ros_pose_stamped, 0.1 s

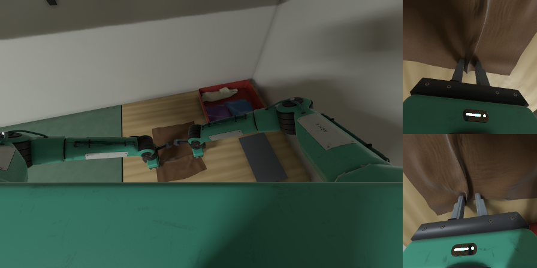R 459 28 14, 0 3 -100, 97 24 1, 26. L 405 229 14, 1 -2 -100, -97 -24 0, 26. Base. Head 0 60. Camera 121 1 816, 50 0 -87, 0 -100 0
right_pose: {position: {x: 0.4594, y: 0.0281, z: 0.0141}, orientation: {x: -0.618, y: -0.786, z: -0.013, w: 0.008}}
right_gripper: {position: 0.0258}
left_pose: {position: {x: 0.4051, y: 0.2286, z: 0.0138}, orientation: {x: 0.788, y: -0.615, z: 0.010, w: 0.008}}
left_gripper: {position: 0.0262}
base: {forward: 0.0000, left: 0.0000, turn_left: 0.000}
head: {pan: -0.001, tilt: 1.046}

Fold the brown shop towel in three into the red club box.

right_pose: {position: {x: 0.4594, y: 0.0279, z: 0.0113}, orientation: {x: -0.618, y: -0.786, z: -0.009, w: 0.011}}
right_gripper: {position: 0.0198}
left_pose: {position: {x: 0.4050, y: 0.2294, z: 0.0109}, orientation: {x: 0.788, y: -0.615, z: 0.011, w: 0.009}}
left_gripper: {position: 0.0192}
base: {forward: 0.0001, left: -0.0002, turn_left: 0.000}
head: {pan: 0.001, tilt: 1.046}
